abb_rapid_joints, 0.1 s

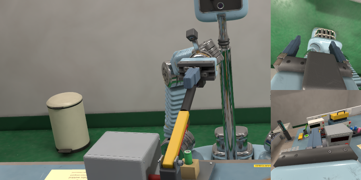R joints -73 25 -48 64 -66 39 61, 615 -60 237, 99 -15 0, -15 -99 0, 0. L joints -35 13 -14 58 -17 115 15, 424 203 39, 0 0 -100, 0 -100 0, 94. Torso joints 130. Camera 1651 78 606, -91 -24 -34, -21 97 -13
T_ROB_R: MoveAbsJ [-73.1,25.4,-47.6,63.6,-66.3,39.1,61.1], vmax, fine, tool0;
T_ROB_R: g_MoveTo 0.0;
T_ROB_L: MoveAbsJ [-35.0,13.1,-14.0,58.4,-17.2,115.3,14.6], vmax, fine, tool0;
T_ROB_L: g_MoveTo 94.0;
Set_torso [130.5];

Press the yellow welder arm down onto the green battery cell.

T_ROB_R: MoveAbsJ [-81.9,23.5,-55.7,76.3,-75.9,36.5,74.3], vmax, fine, tool0;
T_ROB_R: g_MoveTo 0.2;
